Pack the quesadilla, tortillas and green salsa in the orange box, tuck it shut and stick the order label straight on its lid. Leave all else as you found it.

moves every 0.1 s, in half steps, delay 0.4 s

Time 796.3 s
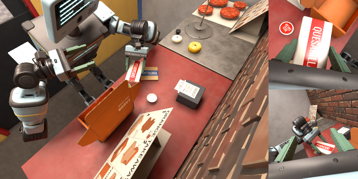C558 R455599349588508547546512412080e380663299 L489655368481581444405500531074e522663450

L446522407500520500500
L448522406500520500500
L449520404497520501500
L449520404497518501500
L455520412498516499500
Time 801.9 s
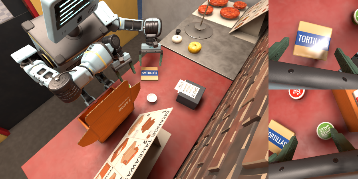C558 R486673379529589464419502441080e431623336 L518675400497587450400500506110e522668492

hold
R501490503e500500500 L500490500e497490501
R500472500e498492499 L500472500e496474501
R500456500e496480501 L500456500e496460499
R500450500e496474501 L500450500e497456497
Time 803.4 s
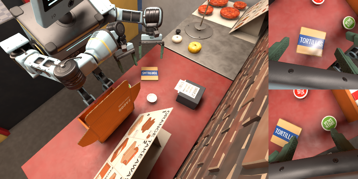C558 R487661383525589462417500445080e431616339 L518659400497587450400500506110e520653492

R467538458502500501500e468480454
R458546447e461482446
R458546449e463494451
R474528469e477504467
R490508491
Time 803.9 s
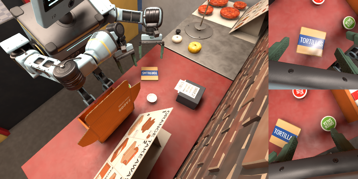C558 R485663380525589462417500445080e428613335 L518659400497587450400500506110e520652492

hold
hold
R507544490
R512584483
R510584482
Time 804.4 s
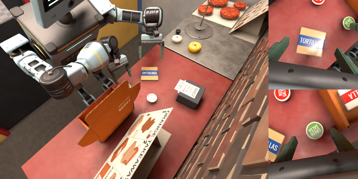C558 R478671372525589463417500445080e423613328 L518659400497587450400500506110e520653492

R508558488
R504534493 L500500500
R501516498
R500506500
hold
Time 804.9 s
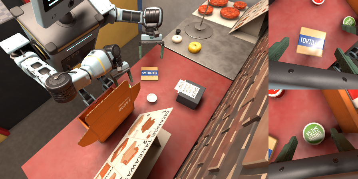C558 R479685369525589462417500445080e424622327 L518659400497587450400500506110e520653492

hold
R500498500500500500460
R500500500500500500460
R500500500500500500460
R500500500500500500460
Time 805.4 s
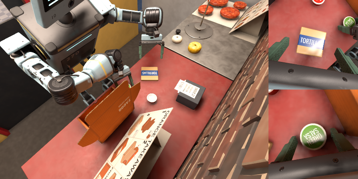C558 R480689368525589462417500445080e424624327 L518659400497587450400500506110e520653492

R500500500500500500490
R500500500500500500490
R500500500500500500490
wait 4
R496460507500498500500 L497532495
R493420510500494500500e492448498 L495564488500498500500
R494406505500486500500 L494578486501498498500
R497416497499476502500 L495574484500500494500
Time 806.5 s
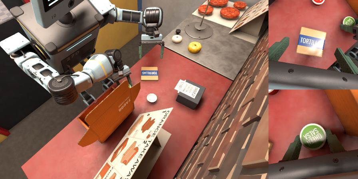C558 R480689368525589462417500445056e424624327 L518659400497587450400500506110e520653492

R497434484499470502500 L493574481499500489500
R492452472500468500500 L492570481500500487500
R482464459500466500500 L494554487499500489500
R468472448500466500500 L497536495
R459480437500468500500 L502518501
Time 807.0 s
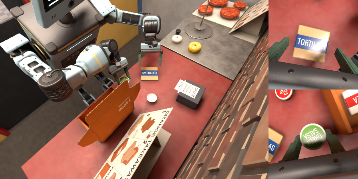C558 R479669369530589466425500434056e418612323 L517676396500587450400503505110e517661494

R453486430500468500500e400500437 L504508499
R448490427500468500500 L507502498
R448492431500470500500 L509502499
R468496456500482500500 L508500501501500504500
R488500486 L506500500499500508500
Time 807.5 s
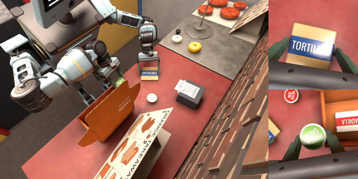C558 R471661356539589477449500414056e398610308 L516687394505586450401509505110e515664494

R500502500 L504504501499500508500
L502508501500500506500
L502514501502500507500
L502518501503500509500
L500516500
